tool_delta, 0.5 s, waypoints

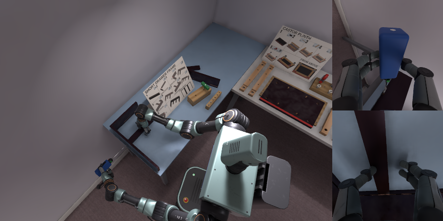R -224 1222 518, -11 99 -13, 77 0 -64, 51, tips 0 -34 145, 12 34 147, -12 33 147. L -473 1241 256, -47 53 70, -43 -84 35, 35, tips 0 29 146, 12 -23 144, -12 -23 144. Base. Camera 1253, -4 87 48, 100 4 0

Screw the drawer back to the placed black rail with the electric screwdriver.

R508510531489501502503t500496503i500500500m500500500 L497500502500500500485t500459481i500532484m500533484 B500500500
